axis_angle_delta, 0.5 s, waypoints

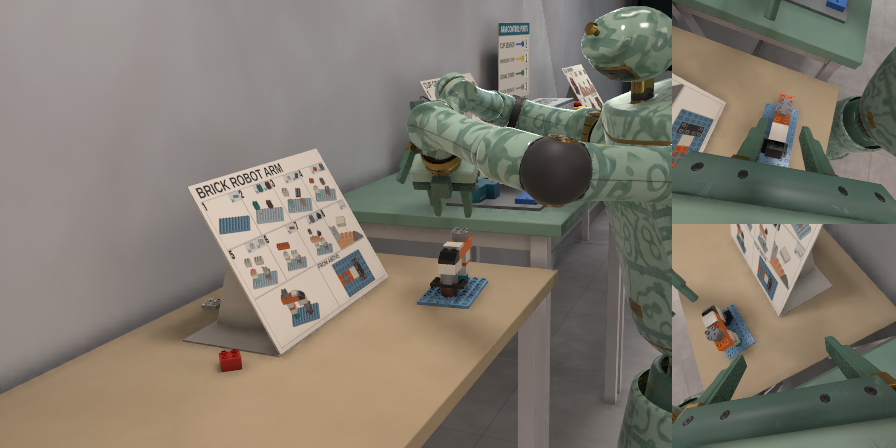R 534 -225 942, 41 40 -82, 70 -71 0, 109. L 506 -4 925, -21 -55 -81, -93 37 -1, 45. Base. Camera 708 1354 1230, 1 -97 -23, -100 0 -5

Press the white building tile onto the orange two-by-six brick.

right position: 0.0 0.0 0.0
left position: 0.8 8.1 8.0; rotation: 0.00 0.02 1.00 16.9
base: 0.0 0.0 0.0
